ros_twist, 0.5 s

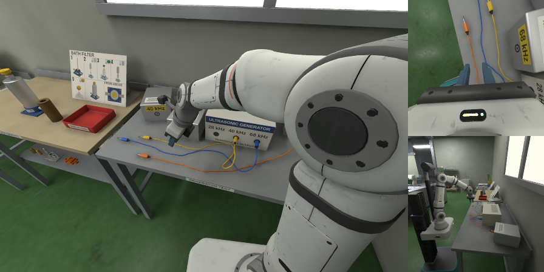R 426 320 142, 13 38 -92, 95 -30 1, 28. Base. Camera 6 159 576, 72 8 -69, 11 -99 0

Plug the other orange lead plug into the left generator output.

twist: {linear: {x: 0.028, y: 0.200, z: -0.124}, angular: {x: -0.01, y: 0.01, z: 0.25}}
gripper: {position: 0.029}
cmd_vel: {linear: {x: 0.000, y: 0.000}, angular: {z: 0.000}}
